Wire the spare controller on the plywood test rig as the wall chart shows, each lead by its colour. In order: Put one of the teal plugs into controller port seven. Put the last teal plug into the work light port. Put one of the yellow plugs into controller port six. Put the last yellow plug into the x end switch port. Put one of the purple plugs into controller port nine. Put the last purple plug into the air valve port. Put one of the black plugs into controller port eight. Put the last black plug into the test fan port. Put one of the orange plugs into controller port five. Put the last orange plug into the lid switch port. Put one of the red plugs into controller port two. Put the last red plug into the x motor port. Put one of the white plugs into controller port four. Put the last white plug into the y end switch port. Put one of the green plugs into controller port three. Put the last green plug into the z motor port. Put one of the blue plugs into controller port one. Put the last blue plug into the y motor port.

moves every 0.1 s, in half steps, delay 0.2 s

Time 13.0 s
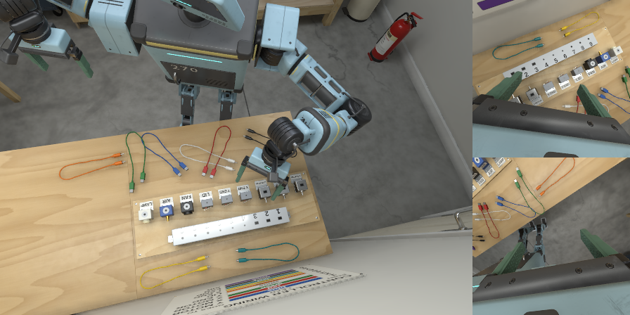C570 R398655364501600499401501513110e351619423 L529694293477587455411500545110e605675350

R522506493499516477500e493512510
R526504494498518472500e490518510
R530500492500522466500e486522512
R535498488500526461500e486524512 L500500500
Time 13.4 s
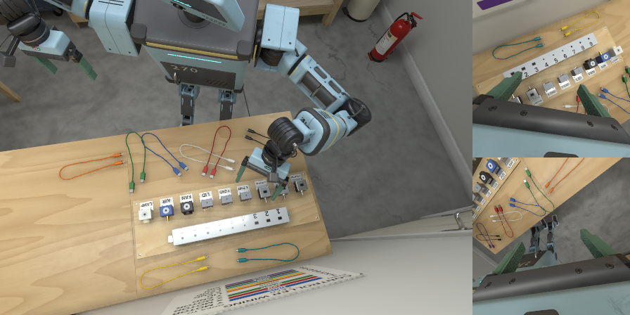C570 R402656363516599497404516523110e350622424 L529694293477587455411500545110e605676350

R539494483501530457500e486526512
R540488481504532452500e485532511
R540478477509536445500e483536510
R538472473511538442500e483540510
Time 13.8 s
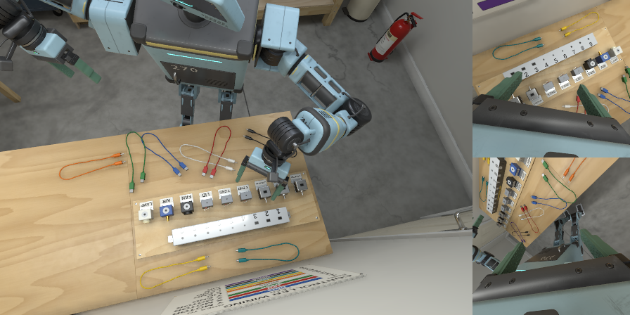C570 R410655360544590492420543542110e347626427 L529694293477587455411500545110e605676350

R535462468515542437500e482544512
R528454463520542433500e481546509
R520446458524542427500e483548507
R508444450531542424500e483552503
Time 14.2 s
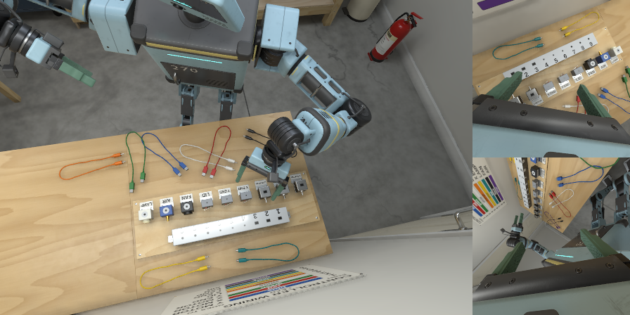C570 R418648354575564482461565566110e343635429 L529694293477587455411500545110e605676350

R496442443536542420500e484556499
R482442439541542417500e486558500
R468446434547538416500
R454460426551534413500
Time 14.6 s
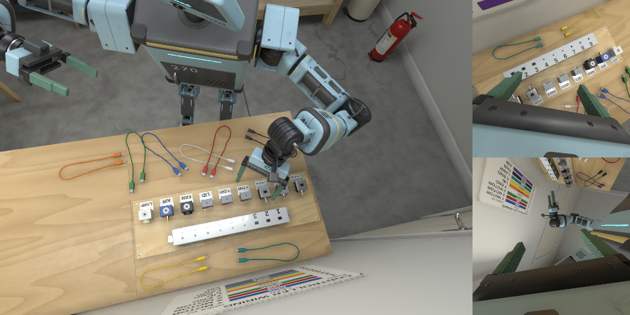C570 R419635343592520465521550584110e340645430 L529694293477587455411500545110e605676350

R444474419557532411500
R436492416561530409500
R436514414563526410500
R440538414567522410500
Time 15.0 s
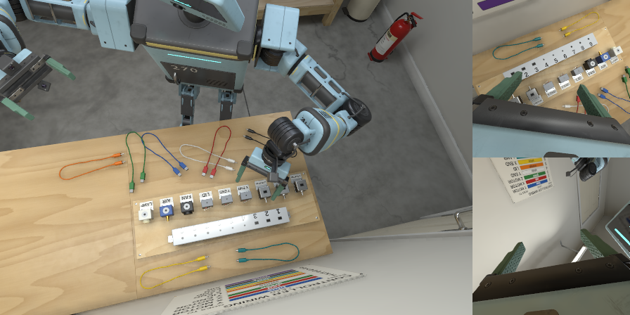C570 R408627326579482442556485582110e338658427 L529694293477587455411500545110e605676350

R446564413572518411500
R458584417572516414500
R474600426573516417500
R490606437574514422500
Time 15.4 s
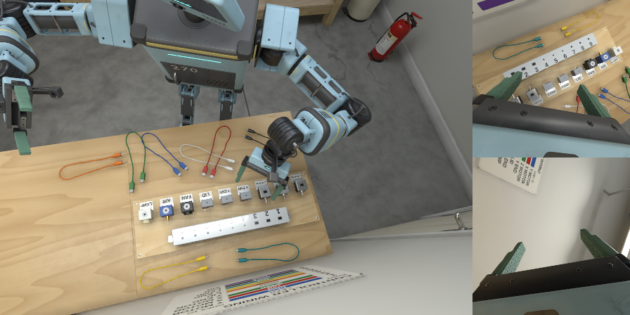C570 R395637308552474419532418547110e337670422 L529694293478587455411500545110e605676350

R507604449573512427500
R523598460571510433500
R537596475570508439500e514526449
R545588488567510447500e512512452
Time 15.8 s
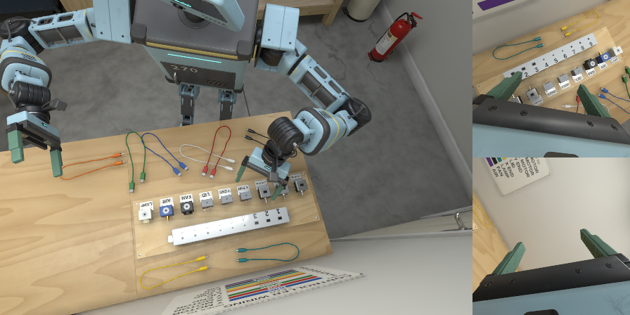C570 R394660295535499406479403493110e339679413 L529694293478587455411500545110e605676350

R543576498565514453500e512504452
R534564504561518458500e512502455
R523548509555522463500e511494459
R517540514552524468500e509490462
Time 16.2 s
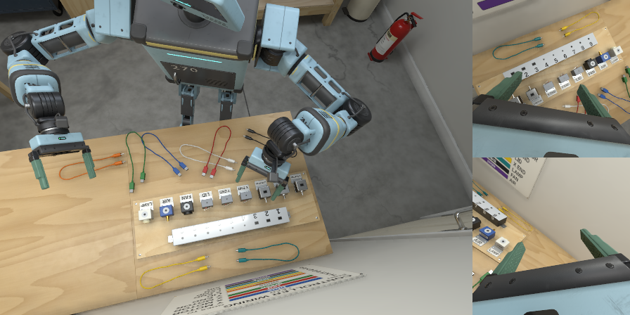C570 R403678292533532411442433454110e341683402 L529694293478587455411500545110e605676350

R515534518548526473500e508488464
R514528522545526478500e510486465
R512522525543526481500e510486468
R511522527538524485500e511486471
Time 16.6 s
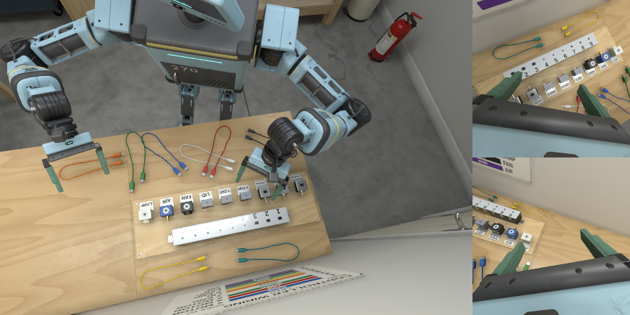C570 R407686296528557422420468448110e344681394 L529694293478587455411500545110e605676350

R509520526534524490500e508486474
R506514526530524492500e510484475
R503510527526522494500e510486478
R502508526524518497500e508486481
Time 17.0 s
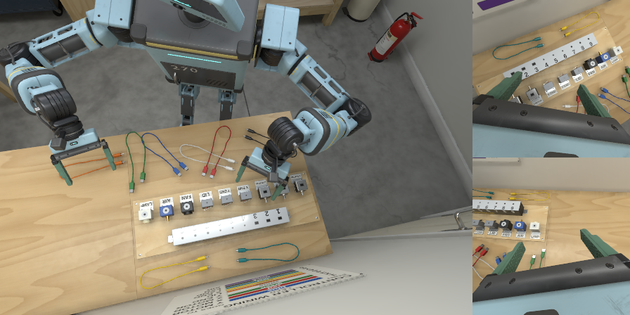C570 R409691301521574436409490459110e346678387 L529694293478587455411500545110e605676350

R500506522521516498500e507486483
R500504517516514499500e505488486
R500504514513512499500
R499500512509510501500
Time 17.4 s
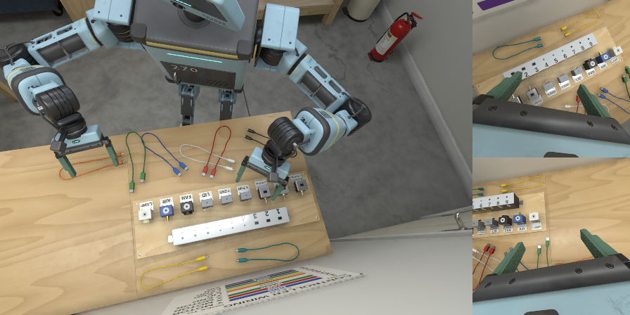C570 R409692306515583447404499471110e347675383 L529694293478587455411500545110e605675350

R499500509506506502500
R499502504504502501500
hold
hold
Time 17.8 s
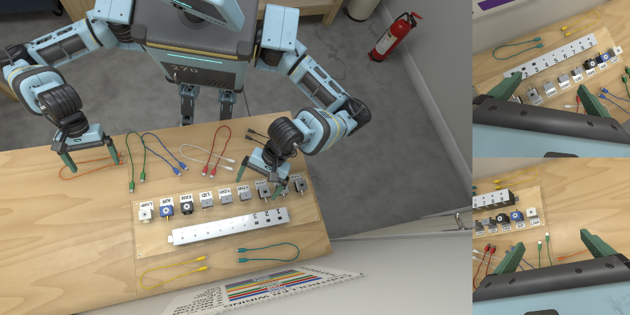C570 R409693309511586451403500477110e348674382 L529694293477587455411500545110e605676350

R504500501500502500488 L501502498502498501482
R519496501 L504506491505490503500
R536494501497506500478 L510512482509478509469
R565492501496510502500 L518524467517460514500
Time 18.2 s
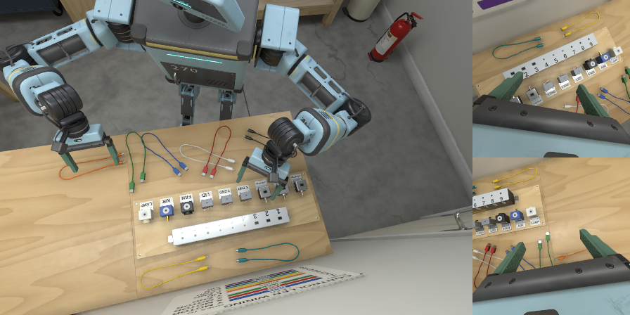C570 R410693309511587451402500478100e348674381 L529694293478587456410499544099e605676350

R593488504494514501488 L525534454523446519479
R603484503493514500500e566486419 L528540449527438521500
R603484503494514501489 L530538450525436520479
R603482506492516501500e581468422 L529538452525434517500
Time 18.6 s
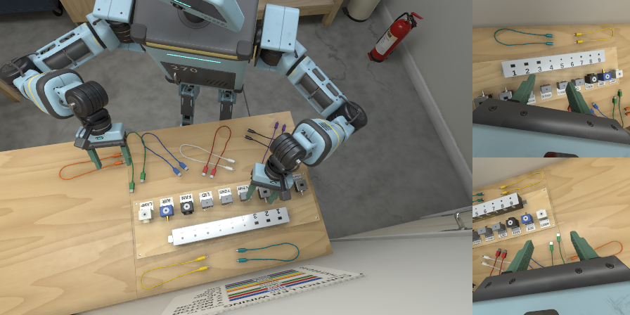C570 R425691310507585448401499486074e356674370 L534700285481590462402485512057e603678348

R603486506492516501494e581442432 L529540452524434514479
R601484505493514500500e583424444 L527540451521434512500
R601484505493514500500e588424451 L526540452519434511500
R601484505491514499500e598418461 L526540452519434511500
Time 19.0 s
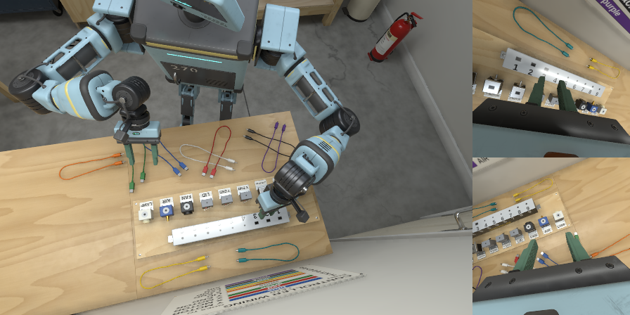C570 R448687311499582443400498498056e373666354 L540709274487595471412475460022e598681344

R601484505491514499500e604422470 L528540453518432510500
R601484505491514499500e609424481 L528542453517430507500
R600486504491514499500e610444486 L527544455517432504500
R593484504491512499500e603464492 L524546456515432503500
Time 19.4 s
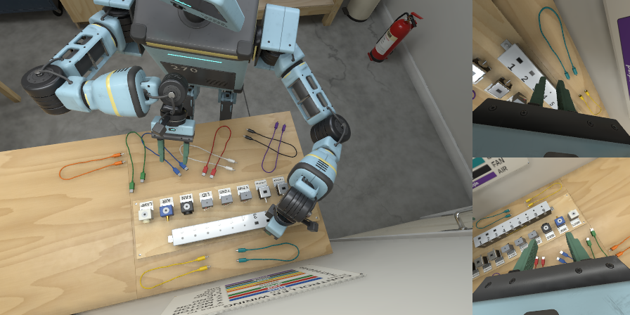C570 R470684312493578438400498509056e394649345 L546718264492598480445479419022e591683339

R577488505494510498500e587464502 L521548459513432502500
R554490503496506499500e558468508 L518544467512438501500
R533494501496502499500e537486504 L514542476510446500500
R514498500498500499500e517496500 L509532484506462499500
